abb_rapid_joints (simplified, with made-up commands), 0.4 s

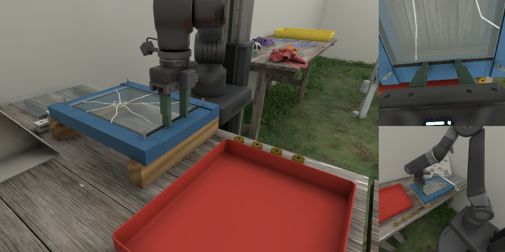R joints -29 34 89 0 57 120, 508 179 97, 0 0 -100, -100 1 0, 52. Torso joints 413. Base. Camera 905 495 336, -73 -51 -46, -58 82 1
MoveAbsJ [-29.5,34.0,88.6,0.0,57.0,120.3], v10, fine, tool0;
g_MoveTo 51.8;
Set_torso [413.1];
Set_base [0.0,0.0,0.0];

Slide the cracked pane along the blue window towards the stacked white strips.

MoveAbsJ [-23.8,32.2,92.0,-0.3,55.5,114.7], v150, fine, tool0;
